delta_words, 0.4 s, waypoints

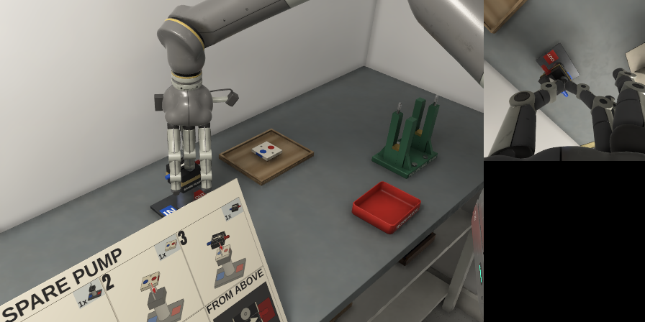R -96 649 938, -1 100 0, 13 0 -99, 0, tips 0 -12 174, 30 96 176, 0 11 177, -30 96 176. Base. Camera 803, 2 57 82, 100 -3 0

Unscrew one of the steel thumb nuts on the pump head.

R right 1 up 2 away 1 cw 39 open 25t500487502i500526483m500511501r500526483 B500500500
